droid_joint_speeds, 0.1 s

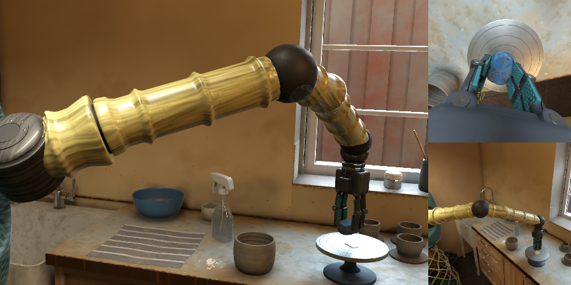R joints 129 56 13 66 -50 -64 17, 741 -788 161, -1 0 -100, -52 -85 0, 43. Torso joints 778. Camera -657 -793 609, 95 28 -17, 29 -96 2

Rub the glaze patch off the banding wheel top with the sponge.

[-0.07, 0.04, -0.02, 0.05, -0.03, 0.13, 0.01, 0.62, -0.009]
